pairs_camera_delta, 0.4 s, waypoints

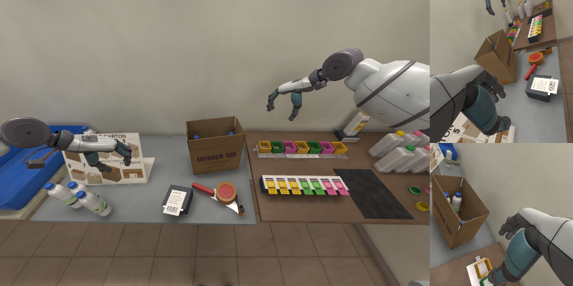R 302 -143 654, 1 69 72, -63 -56 54, 85, tips 21 5 153, 34 110 155, 9 111 155. L -392 87 575, 2 70 72, -80 44 -40, 44, tips 21 -26 153, 34 -90 155, 9 -90 154. Base. Head 0 46. Camera 1532, 0 -70 -72

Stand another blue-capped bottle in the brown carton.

R: position x=+0 y=+0 z=+0 rotation rx=+0.0 ry=+0.1 rz=-0.1 grip=+1 thumb thumb_x=-1 thumb_y=+0 thumb_z=+0 index index_x=+0 index_y=+0 index_z=+0 middle middle_x=+0 middle_y=+0 middle_z=+0 | L: position x=-142 y=+75 z=-21 rotation rx=+0.4 ry=+0.9 rz=+2.3 grip=-1 thumb thumb_x=+0 thumb_y=+0 thumb_z=+0 index index_x=+0 index_y=+0 index_z=+0 middle middle_x=+0 middle_y=+0 middle_z=+0 | base forward=+0 left=+0 turn_left=+0.0 | head pan=+0.2 tilt=+0.1
